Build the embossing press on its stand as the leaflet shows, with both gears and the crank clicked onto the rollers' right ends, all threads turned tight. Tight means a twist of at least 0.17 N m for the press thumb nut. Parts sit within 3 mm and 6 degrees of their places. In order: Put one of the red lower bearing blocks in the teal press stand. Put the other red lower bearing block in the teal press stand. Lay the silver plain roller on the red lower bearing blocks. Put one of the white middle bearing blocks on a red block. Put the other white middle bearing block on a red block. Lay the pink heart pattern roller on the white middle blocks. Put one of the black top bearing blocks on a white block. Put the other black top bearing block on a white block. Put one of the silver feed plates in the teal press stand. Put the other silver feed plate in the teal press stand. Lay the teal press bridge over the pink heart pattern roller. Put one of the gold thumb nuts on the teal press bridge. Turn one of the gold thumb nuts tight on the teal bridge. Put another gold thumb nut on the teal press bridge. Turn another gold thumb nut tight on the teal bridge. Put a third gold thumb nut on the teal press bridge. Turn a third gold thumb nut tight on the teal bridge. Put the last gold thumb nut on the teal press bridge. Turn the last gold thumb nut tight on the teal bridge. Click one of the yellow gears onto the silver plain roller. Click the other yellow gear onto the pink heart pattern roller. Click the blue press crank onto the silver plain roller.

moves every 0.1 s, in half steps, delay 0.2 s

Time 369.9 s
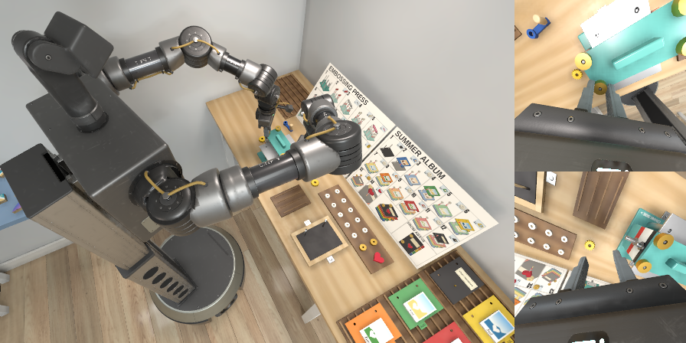C557 R546721398500600500412500547046e545625344 L506721441500600500453500412022e450625448

L498500501
L498500501500508500500
hold
hold
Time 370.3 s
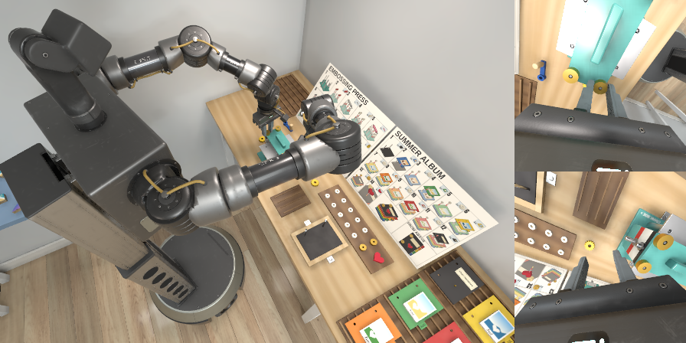C557 R545721398500600500412501547046e545623345 L506721441500600500420500439024e450624448

L500500500500526500500e502504499
L500500500500548500500
L500500500500540500500
hold
